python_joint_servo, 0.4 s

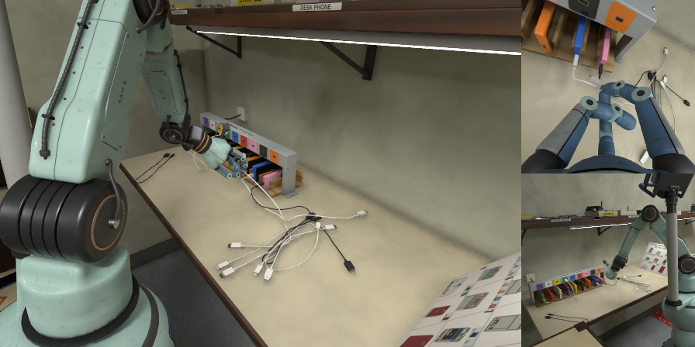R joints -46 27 124 83 -45 56, 443 251 116, 72 -17 -67, -24 -97 -1, 12, tips 0 29 102, 6 -3 142, -5 -3 141. Torso joints 287. Base. Camera -15 -441 536, 54 70 -46, 80 -60 1
arm.servo_j([-0.808, 0.468, 2.156, 1.446, -0.780, 0.978])
arm.gripper.move(0.012)
arm.move_thumb(0.000, 0.029, 0.102)
arm.move_index(0.006, -0.003, 0.142)
arm.move_middle(-0.005, -0.003, 0.141)
torso.move(0.287)
base.move(0.000, 0.000, 0.000)

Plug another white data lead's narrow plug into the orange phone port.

arm.servo_j([-1.078, 0.887, 1.782, 1.601, -1.359, 0.894])
arm.gripper.move(0.015)
arm.move_index(-0.007, -0.005, 0.135)
arm.move_middle(0.008, -0.005, 0.133)
